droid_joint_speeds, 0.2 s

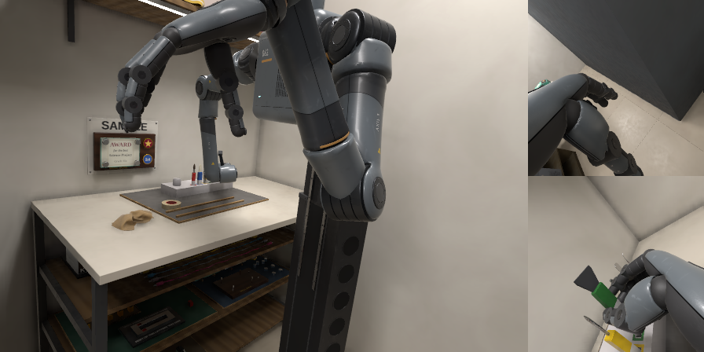R joints 29 76 -122 90 -154 89 91, 49 -681 123, 43 -88 -19, -90 -44 0, 16, tips 17 31 123, 25 64 124, 6 63 125, -14 42 56. L joints 6 19 21 144 29 -115 5, 421 358 384, 1 0 -100, -100 0 -1, 96, tips 17 13 122, 29 -106 123, 6 -107 125, -18 -107 121. Torso joints 809. Base. Camera 502 704 402, -46 -87 -20, -89 44 11

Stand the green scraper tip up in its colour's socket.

[0.00, 0.01, 0.00, -0.04, 0.00, -0.04, -0.03, 0.98, 0.000, 0.000, 0.000, 0.000, 0.000, 0.000, 0.000, 0.000, 0.000, 0.000, 0.000, 0.000, 0.00, 0.00, 0.00, -0.01, 0.00, 0.00, 0.00, 0.00, 0.000, 0.000, 0.000, 0.000, 0.000, 0.000, 0.000, 0.000, 0.000, 0.000, 0.000, 0.000, 0.000, 0.000, 0.000, 0.00]
